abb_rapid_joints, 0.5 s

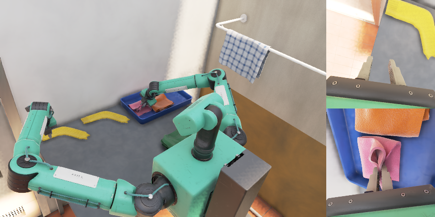R joints 108 41 -124 88 -100 48 -42, 752 -285 65, 48 1 -88, -87 -11 -48, 6. L joints 111 46 -114 80 -81 74 -144, 722 355 157, 21 0 -98, 7 -100 1, 36. Torso joints 537. Base. Camera -297 592 1100, 55 -57 -61, -66 -74 9
T_ROB_R: MoveAbsJ [107.5,40.8,-124.1,88.4,-99.8,48.2,-42.2], vmax, fine, tool0;
T_ROB_R: g_MoveTo 6.5;
T_ROB_L: MoveAbsJ [111.1,45.8,-114.0,80.1,-80.7,73.8,-144.3], vmax, fine, tool0;
T_ROB_L: g_MoveTo 36.2;
Set_torso [537.2];
Set_base [0.0,0.0,0.0];

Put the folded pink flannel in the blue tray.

T_ROB_R: MoveAbsJ [104.5,42.8,-122.4,90.9,-104.9,48.0,-39.7], vmax, fine, tool0;
T_ROB_R: g_MoveTo 0.0;
Set_base [0.1,0.0,0.0];
